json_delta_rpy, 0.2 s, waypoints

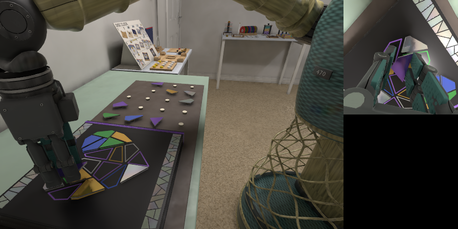R 898 215 869, -1 0 -100, 21 -98 0, 28. Camera 743 477 1110, -13 -86 -50, -99 15 0

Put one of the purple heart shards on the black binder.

{"arm": {"position": {"x": 8.9, "y": 22.6, "z": -4.3}, "rotation": {"roll": 0.5, "pitch": -0.5, "yaw": 0.5}, "grip": 0.22}}
